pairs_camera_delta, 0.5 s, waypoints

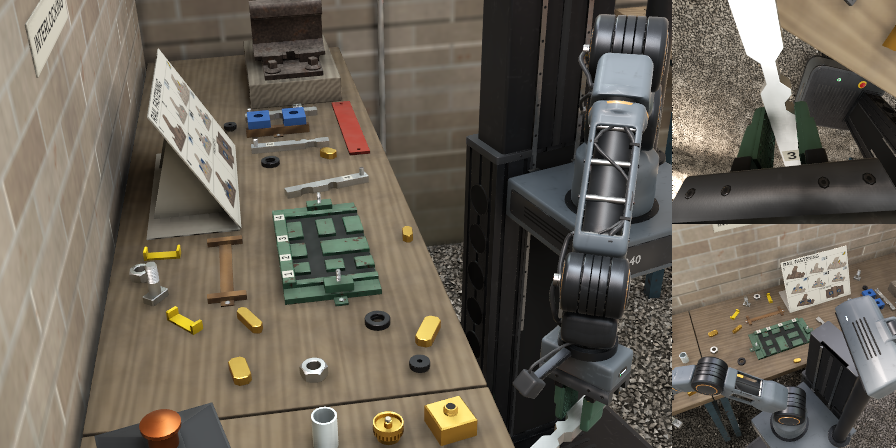R 306 234 1093, 4 87 49, -72 -31 62, 24. Base. Camera 874, -4 -87 -49

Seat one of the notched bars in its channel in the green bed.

position x=+0 y=-3 z=+0 rotation rx=-0.1 ry=+0.0 rz=-0.1 grip=-23 | base forward=-93 left=+3 turn_left=-4.2
